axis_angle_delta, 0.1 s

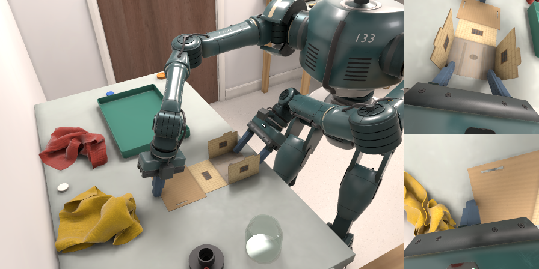R 622 -211 14, 24 -11 -96, -90 35 -27, 0. L 366 -112 17, 67 -26 -69, -36 -93 0, 74. Base. Camera 972 330 674, -56 -57 -61, -68 73 -5

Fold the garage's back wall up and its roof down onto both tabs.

right position: -0.1 0.1 0.7; rotation: 0.15 0.96 0.23 0.5; gripper: 0.0
left position: 0.0 0.1 -0.8; rotation: -0.19 0.98 0.08 1.4
base: 0.0 0.0 0.0
